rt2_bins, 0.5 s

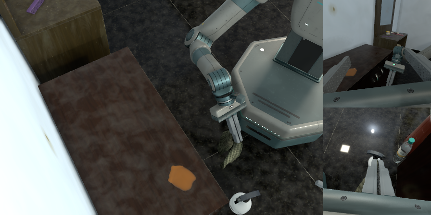R 553 -69 483, 27 61 -74, 91 -41 0, 3. L 630 176 807, 4 -100 -7, -98 -5 21, 128. Camera 1133 -57 1664, -40 -25 -88, -55 83 1

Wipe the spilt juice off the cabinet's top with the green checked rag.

0 153 143 218 135 126 127 254 128 128 128 128 128 128 0
